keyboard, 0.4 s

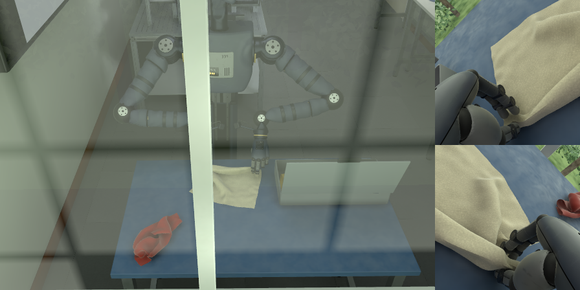R -79 1244 1462, 0 100 0, 11 0 -99, 9, tips 16 36 124, 24 59 126, 6 61 126, -10 42 59, -21 40 54. L 147 1241 1465, 0 100 0, 9 0 100, 10, tips 15 -36 124, 25 -58 126, 7 -62 125, -10 -40 61, -21 -40 54. Base. Camera 1272, -1 60 80, 100 2 0

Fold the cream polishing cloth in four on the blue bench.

R> z38 thumb -1 -2 0 index -2 3 -1 middle 1 0 -2 L> z37 thumb 0 3 -1 index -1 -4 -1 middle 0 -4 0 ring 0 -1 3 little -1 0 1
